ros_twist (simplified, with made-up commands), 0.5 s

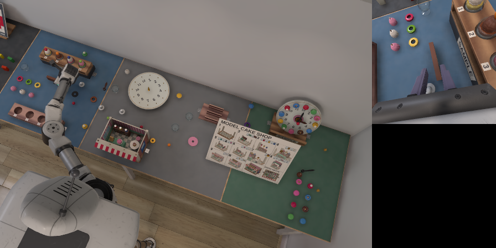R 763 561 60, 3 59 -81, 100 -5 0, 30. Base. Camera 187 -334 1643, 34 9 -94, 34 -94 3

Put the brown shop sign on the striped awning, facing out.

twist: {linear: {x: 0.011, y: 0.051, z: -0.047}, angular: {x: 0.00, y: 0.00, z: 0.04}}
gripper: {position: 0.030}
cmd_vel: {linear: {x: 0.000, y: 0.000}, angular: {z: 0.000}}
